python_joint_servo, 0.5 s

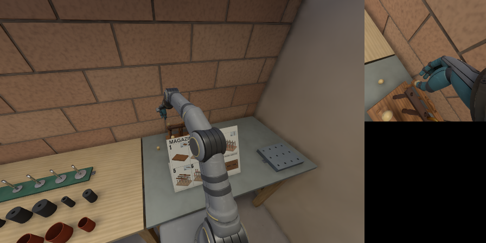R joints 3 35 12 59 -2 50 -9, 645 74 279, 0 0 -100, 97 25 0, 16, tips 13 25 105, 20 53 106, 6 54 105. Torso joints 573. Base. Camera 23 136 719, 76 -22 -61, -28 -96 0
arm.servo_j([0.054, 0.607, 0.216, 1.028, -0.027, 0.881, -0.164])
arm.gripper.move(0.016)
arm.move_thumb(0.013, 0.025, 0.105)
arm.move_index(0.020, 0.053, 0.106)
arm.move_middle(0.006, 0.054, 0.105)
torso.move(0.573)
base.move(0.000, 0.000, 0.000)

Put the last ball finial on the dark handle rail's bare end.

arm.servo_j([-0.108, 0.616, 0.080, 1.170, -0.147, 0.720, 0.160])
arm.gripper.move(0.034)
arm.move_thumb(0.013, 0.016, 0.105)
arm.move_index(0.020, 0.063, 0.106)
arm.move_middle(0.006, 0.063, 0.105)
